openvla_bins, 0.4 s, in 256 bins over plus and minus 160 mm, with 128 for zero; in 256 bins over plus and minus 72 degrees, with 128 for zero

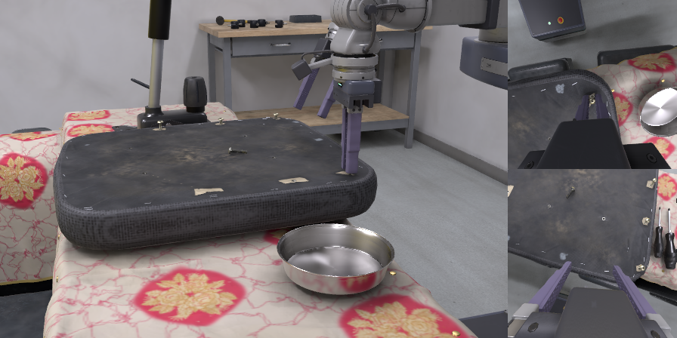R 117 -126 1180, -41 91 8, -47 -28 84, 80. L 153 -9 920, 1 95 32, 16 31 -94, 12. Camera 378, -1 -95 -32

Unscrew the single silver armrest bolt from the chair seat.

128 128 128 128 128 128 255 128 128 128 128 128 128 56
